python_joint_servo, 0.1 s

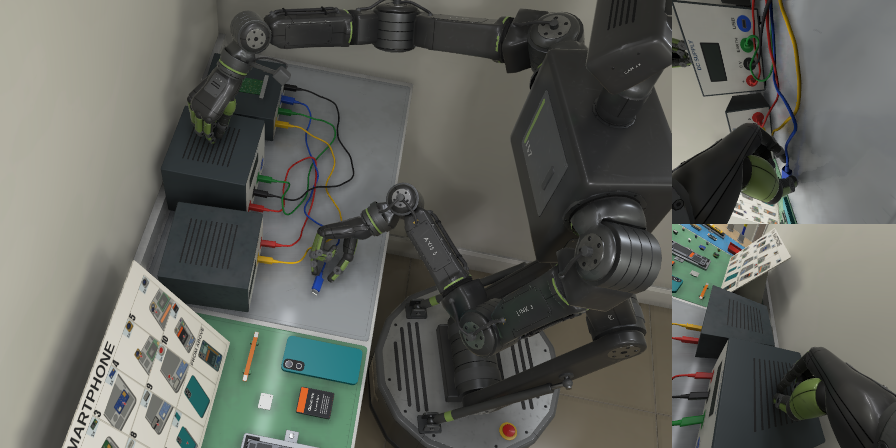R joints 67 30 -51 55 80 -64 -35, 657 -209 166, 5 5 -100, 68 73 7, 0, tips 15 38 125, 16 56 126, 6 43 74, -10 41 66, -21 39 59. L joints 19 -1 -62 89 -42 -89 14, 440 19 13, 33 71 -62, -90 44 2, 10, tips 15 -29 125, 16 -65 126, 6 -43 73, -10 -41 65, -22 -39 59. Torso joints 460. Base. Camera 562 750 1345, -10 -53 -84, -100 5 8
right.servo_j([1.169, 0.524, -0.898, 0.957, 1.401, -1.116, -0.607])
right.gripper.move(0.000)
right.move_thumb(0.015, 0.038, 0.125)
right.move_index(0.016, 0.056, 0.126)
right.move_middle(0.006, 0.043, 0.074)
right.move_ring(-0.010, 0.041, 0.066)
right.move_little(-0.021, 0.039, 0.059)
left.servo_j([0.330, -0.017, -1.085, 1.559, -0.738, -1.559, 0.244])
left.gripper.move(0.010)
left.move_thumb(0.015, -0.029, 0.125)
left.move_index(0.016, -0.065, 0.126)
left.move_middle(0.006, -0.043, 0.073)
left.move_ring(-0.010, -0.041, 0.065)
left.move_little(-0.022, -0.039, 0.059)
torso.move(0.460)
base.move(0.000, 0.000, 0.000)

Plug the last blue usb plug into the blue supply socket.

right.servo_j([1.144, 0.515, -0.901, 0.938, 1.403, -1.094, -0.629])
right.move_thumb(0.016, 0.036, 0.125)
right.move_middle(0.006, 0.044, 0.074)
left.servo_j([0.359, -0.043, -1.093, 1.508, -0.732, -1.598, 0.286])
left.gripper.move(0.006)
left.move_thumb(0.015, -0.035, 0.125)
left.move_index(0.016, -0.059, 0.126)
left.move_middle(0.006, -0.044, 0.074)
left.move_ring(-0.010, -0.040, 0.066)
left.move_little(-0.021, -0.039, 0.060)
